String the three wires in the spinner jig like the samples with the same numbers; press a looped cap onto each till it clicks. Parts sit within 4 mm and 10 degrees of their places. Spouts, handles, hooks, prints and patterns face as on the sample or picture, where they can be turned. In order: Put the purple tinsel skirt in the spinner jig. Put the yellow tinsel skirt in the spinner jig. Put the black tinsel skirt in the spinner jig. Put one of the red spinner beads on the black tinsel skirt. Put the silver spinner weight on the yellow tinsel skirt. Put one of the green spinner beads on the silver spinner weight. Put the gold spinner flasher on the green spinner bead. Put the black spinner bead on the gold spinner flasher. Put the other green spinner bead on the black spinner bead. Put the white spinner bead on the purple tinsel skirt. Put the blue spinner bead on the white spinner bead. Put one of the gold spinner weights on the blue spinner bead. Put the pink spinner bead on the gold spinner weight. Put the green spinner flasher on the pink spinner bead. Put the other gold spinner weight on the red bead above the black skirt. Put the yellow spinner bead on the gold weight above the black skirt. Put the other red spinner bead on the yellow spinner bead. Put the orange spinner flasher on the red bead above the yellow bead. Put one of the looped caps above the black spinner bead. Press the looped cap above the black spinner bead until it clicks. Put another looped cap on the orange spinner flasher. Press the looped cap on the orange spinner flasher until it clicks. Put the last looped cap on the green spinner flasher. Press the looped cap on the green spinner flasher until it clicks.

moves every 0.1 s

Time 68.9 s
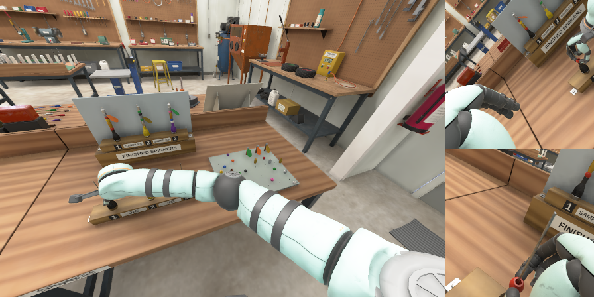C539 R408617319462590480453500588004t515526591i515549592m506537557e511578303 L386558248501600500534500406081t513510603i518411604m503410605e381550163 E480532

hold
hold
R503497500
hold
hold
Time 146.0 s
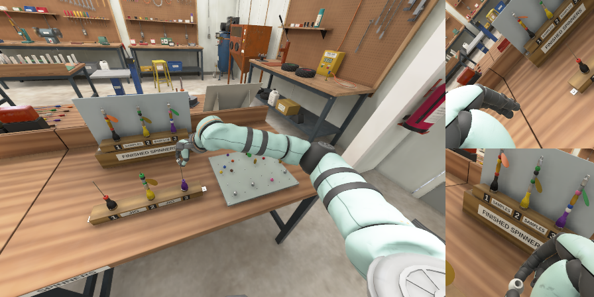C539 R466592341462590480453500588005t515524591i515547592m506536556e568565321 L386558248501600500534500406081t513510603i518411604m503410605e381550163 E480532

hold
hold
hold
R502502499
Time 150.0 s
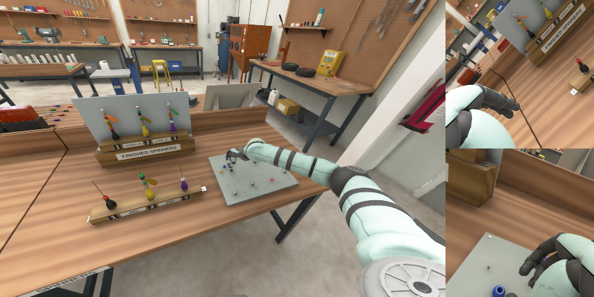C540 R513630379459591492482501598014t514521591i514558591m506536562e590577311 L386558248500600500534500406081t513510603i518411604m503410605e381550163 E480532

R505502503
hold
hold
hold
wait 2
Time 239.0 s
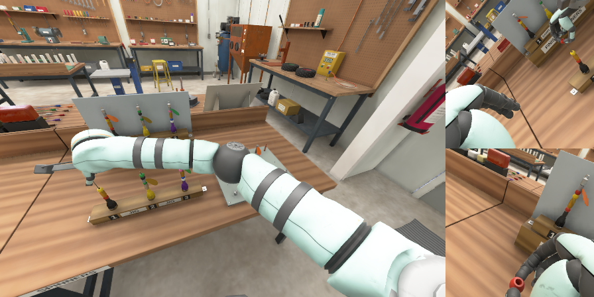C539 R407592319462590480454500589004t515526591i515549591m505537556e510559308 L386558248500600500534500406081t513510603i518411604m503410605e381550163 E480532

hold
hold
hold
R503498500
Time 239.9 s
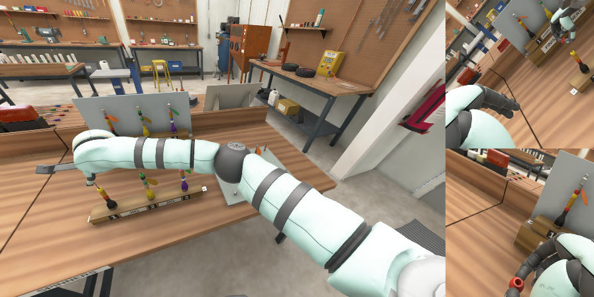C539 R407593320462590480454500589005t515526591i516549591m505538555e510559308 L386558248501600500534500406081t513510603i518411604m503410605e381550163 E480532

R502505500
R502505500
R501506499
R501508499
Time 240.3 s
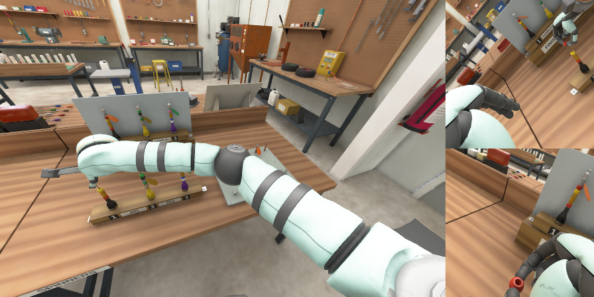C539 R407596320462590480454500589005t515526591i516549591m505538555e510561308 L386558248501600500534500406081t513510603i518411604m503410605e381550163 E480532

R502513499
R502516499
R501514500
R501509499
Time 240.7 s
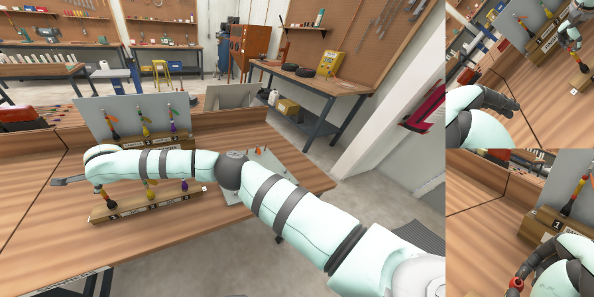C539 R407603320462590480454500589005t515526591i516549591m505538555e510565307 L386558248501600500534500406081t513510603i518411604m503410605e381550163 E480532

hold
hold
hold
R502498500t500502499i500499499
Rt501500500i500499500
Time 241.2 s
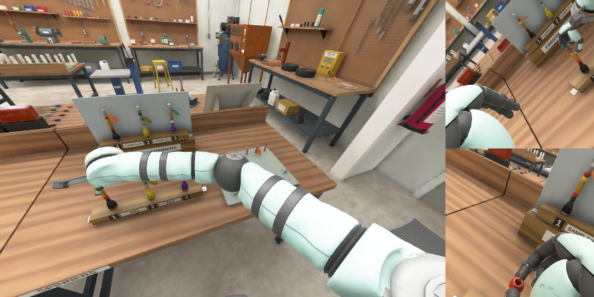C539 R407604320462590480454500589005t515526591i516549591m505538555e511565307 L386558248501600500534500406081t513510603i518411604m503410605e381550163 E480532

R501497499t500499500i500501500
R502496499t500498500i500502500
R505493501t500498500i500502500
R509489503t500497500i500503500e505492506
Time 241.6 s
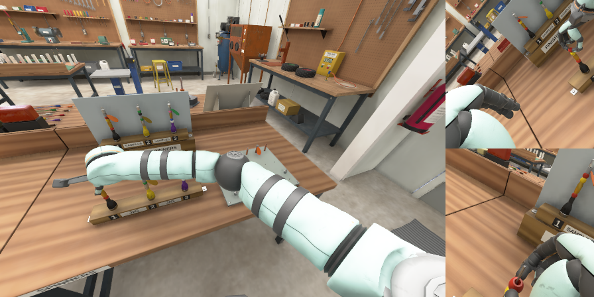C539 R408603320462590480454500589008t515524591i515551592m505538555e511565308 L386558248501600500534500406081t513510603i518411604m503410605e381550163 E480532

R514480506t499495500i499507500m500499503
R520473510t499498500m500499504
R529473515500503500500m500500505
R538477520500506500500m500500504
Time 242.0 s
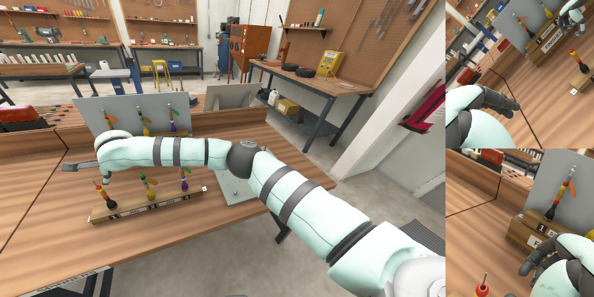C539 R417593325461590481455500589014t515520591i514557592m505537559e519560314 L386558248501600500534500406081t513510603i518411604m503410605e381550163 E480532

R543485524500509499500
R545493527500511499500
R546497527500512500500m500500501
R546499527500512500500
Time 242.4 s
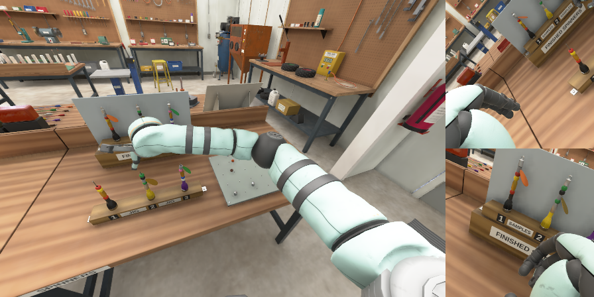C539 R435589336459590488470499595014t514521591i514558592m505537562e535559321 L386558248501600500534500406081t513510603i518411604m503410605e381550163 E480532

R546499527499512499500e535496508
R546500527499513499500e534495506
R546500527500513500500
R545502526500512500500
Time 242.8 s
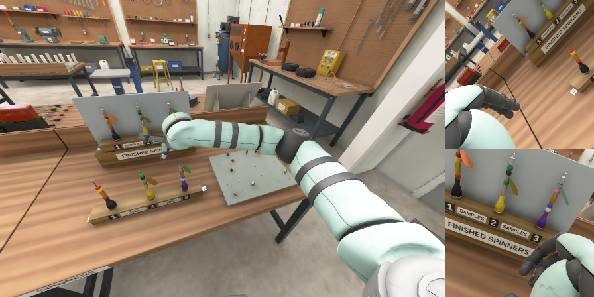C540 R455590349457590495489500599014t515521591i514558592m505537562e552557323 L386558248501600500534500406081t513510603i518411604m503410605e381550163 E480532

R546504526500512499500
R546506525500512499500
R545509524500512500500
R545511524500512500500
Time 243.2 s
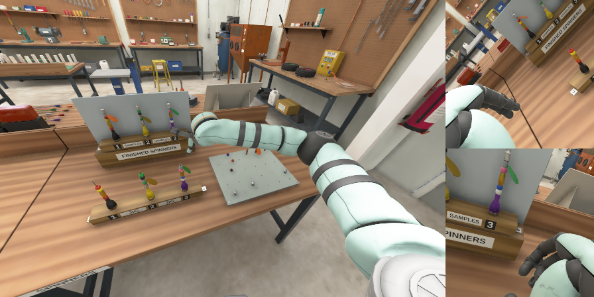C540 R475593361457590503507500600014t515521591i514558592m505537562e566558323 L386558248501600500534500406081t513510603i518411604m503410605e381550163 E480532

R545511524500513499500
R545511523500513499500
R545511523500512500500e524500493
R545511524500512500500e522499493
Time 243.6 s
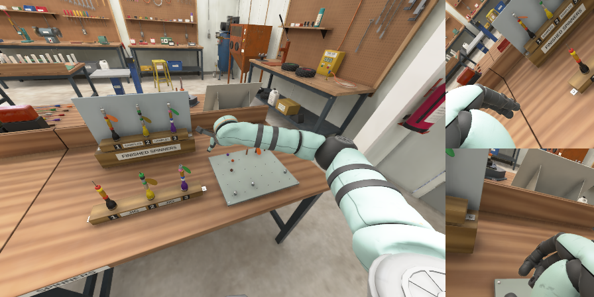C540 R495599372459590510526501597014t515521591i514558592m505537562e578559320 L386558248501600500534500406081t513510603i518411604m503410605e381550163 E480532

R545511524501512500500
R545512523500512500500
R545512523500512499500
R545511523500513499500
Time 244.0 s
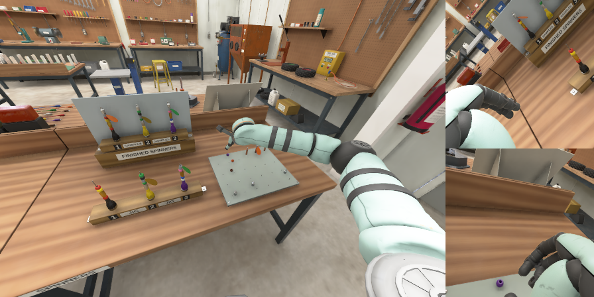C540 R514605383462591518543500590014t515521591i514558592m505537562e586560316 L386558248500600500534500406081t513510603i518411604m503410605e381550163 E480532

R544511523500513500500
R544511523501512500500
R544511524501512499500e505502497
R544511523500512499500e503501498
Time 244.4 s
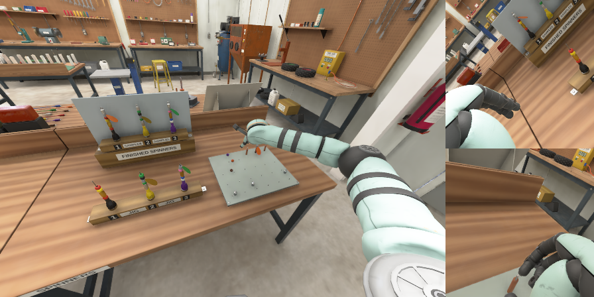C540 R534610394466591525559500580014t515521591i514558592m505537562e591562314 L386558248500600500534500406081t513510603i518411604m503410605e381550163 E480532

R543512523500512500500e501504499
R541514522501512500500e498507500
R535515518501511500500
R528514514500509500500
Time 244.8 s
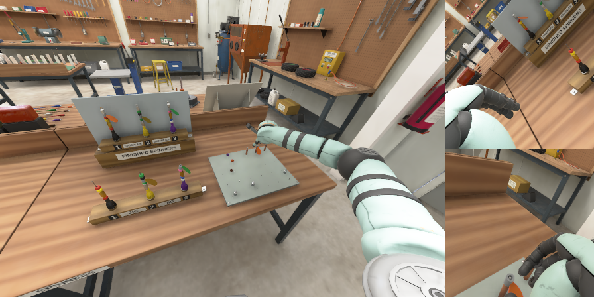C540 R552617404470591531573501569014t515521591i514558592m505537562e590564314 L386558248500600500534500406081t513510603i518411604m503410605e381550163 E480532

R519511509500506499500
R511507505501503499500
R506502502501502500500
hold
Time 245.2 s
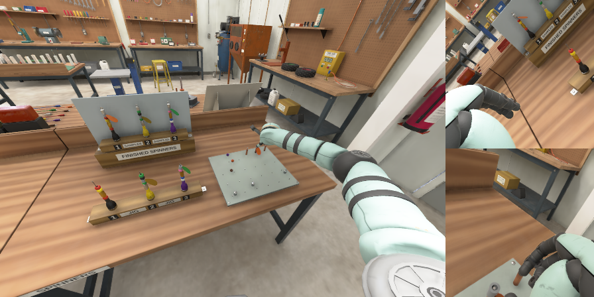C540 R558621407473591532577500564014t515521591i514558592m505537562e589566314 L386558248500600500534500406081t513510603i518411604m503410605e381550163 E480532

R500498499500500500500
hold
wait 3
R499499499
hold
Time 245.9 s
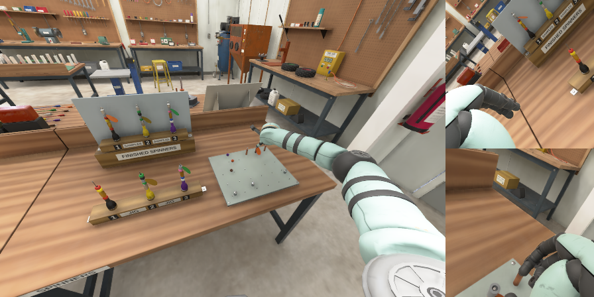C540 R558621407473591532577500564014t515521591i514558592m505537562e589566314 L386558248500600500534500406081t513510603i518411604m503410605e381550163 E480532

hold
hold
R497501502
R494504505
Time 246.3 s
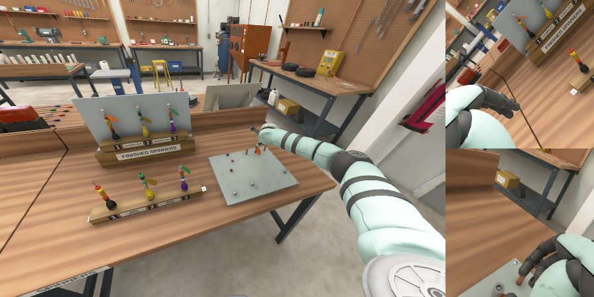C539 R556622408473591532577500564014t515521591i514558592m505537562e587567315 L386558248500600500534500406081t513510603i518411604m503410605e380550163 E480532

R494509507
R494512506
R497511503
R500508500
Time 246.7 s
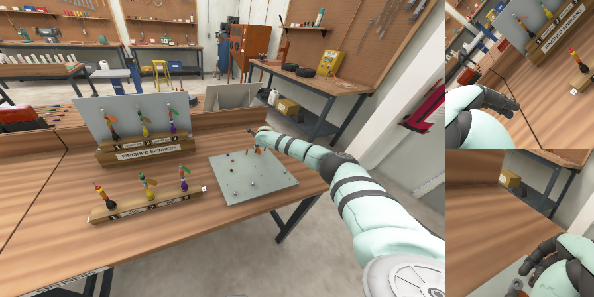C540 R555627411473591532577500564014t515521591i514558592m505537562e582570316 L386558248500600500534500406081t513510603i518411604m503410605e381550163 E480532

R501504499
hold
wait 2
Rt500505500i500495500
hold
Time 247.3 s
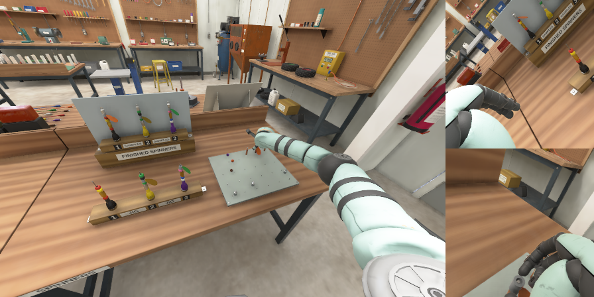C540 R555628411473591532577500564012t515522591i514557592m505537562e582571316 L386558248500600500534500406081t513510603i518411604m503410605e381550163 E480532

Ri500495500
Ri501495500
Rt500502500i501495500
R500499499i501495500
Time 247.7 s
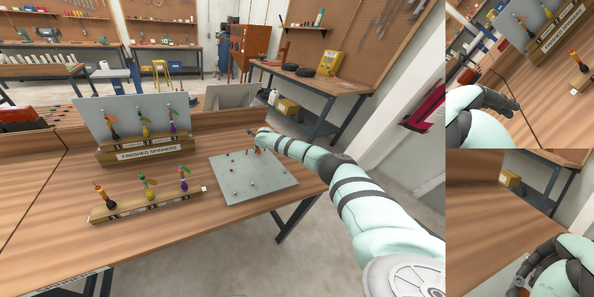C540 R555628411473591532577500564005t515526591i515550592m505537562e582571316 L386558248500600500534500406081t513510603i518411604m503410605e381550163 E480532

Rt500503500i500495500
Rt500498499i500495499
Rt500500498i500498498
Rt501503497i501497497m500500497
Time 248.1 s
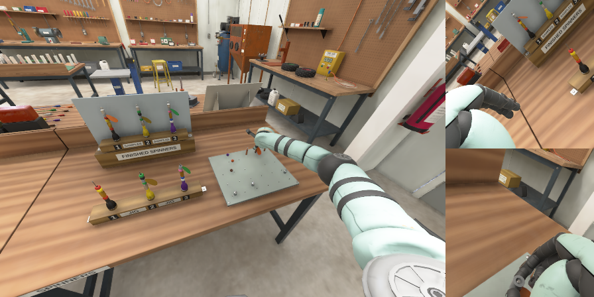C540 R554628411473591532577500564003t515526591i515547592m505537562e582571316 L386558248500600500534500406081t513510603i518411604m503410605e381550163 E480532

Rt500504498
hold
Rt500503500i500496499m500500497
hold
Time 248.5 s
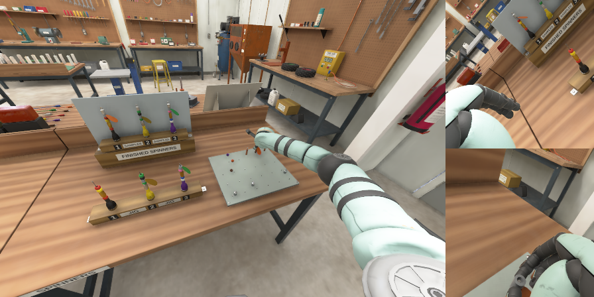C540 R554628411473591532577500564002t515527590i516547591m505537559e582571316 L386558248500600500534500406081t513510603i518411604m503410605e381550163 E480532

Rm500500497
R501495499i501496498m500500497
R500489499
R500480499
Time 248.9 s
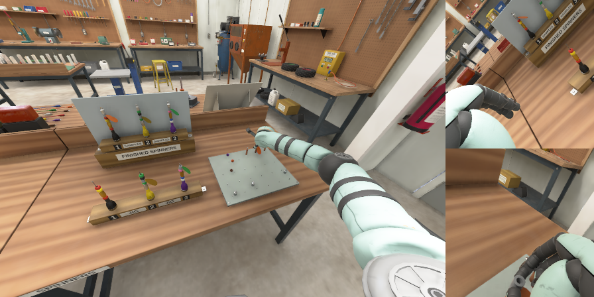C540 R555626411473591532577500564002t515527590i516547592m505537555e582570316 L386558248500600500534500406081t513510603i518411604m503410605e381550163 E480532

R499471498
R492466493500497500500e508483500
R480467486500494500500e509482499
R469473480500491500500
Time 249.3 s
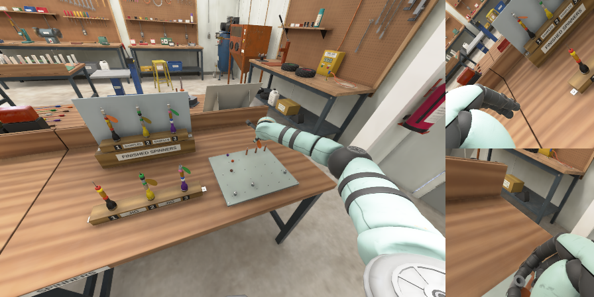C539 R550613408472591531574500567002t515527590i516547592m505537555e586563316 L386558248500600500534500406081t513510603i518411604m503410605e380550163 E480532

R462480476500489500500
R459484474500488500500
R459485474500488500500
R458486474500488500500
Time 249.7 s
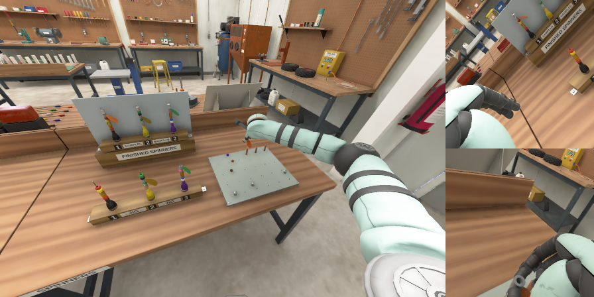C539 R532606397467591527561499579002t515527590i516547592m505537555e587561316 L386558248500600500534500406081t513510603i518411604m503410605e381550163 E480532

R458486473500488500500e493495504
R459485473500488500500e491493505
R459485474500487500500
R459486474500487500500
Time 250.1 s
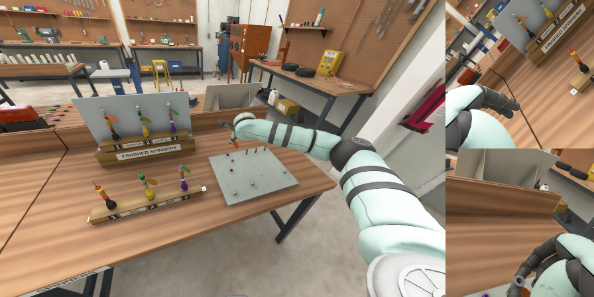C540 R514600385464591521546498589002t515527590i516547592m505537555e584558318 L386558248500600500534500406081t513510603i518411604m503410605e381550163 E480532

R459486474500488500500
R459485474500488500500
R459485474500488500500
R459485474500488500500
